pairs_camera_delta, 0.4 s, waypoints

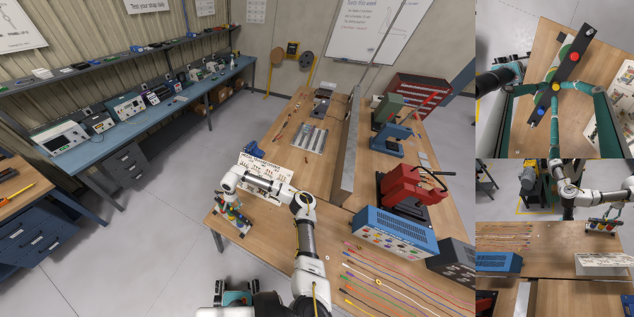R -39 316 1013, 1 68 73, 64 -57 52, 29, tips 0 -21 200, 18 10 200, -19 10 199. Base. Camera 1136, 0 -68 -73

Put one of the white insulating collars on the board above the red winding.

position x=+67 y=+11 z=-55 grip=+3 thumb thumb_x=+0 thumb_y=-1 thumb_z=+0 index index_x=+1 index_y=+1 index_z=+0 middle middle_x=+0 middle_y=+0 middle_z=+1 | base forward=+0 left=+0 turn_left=+0.0
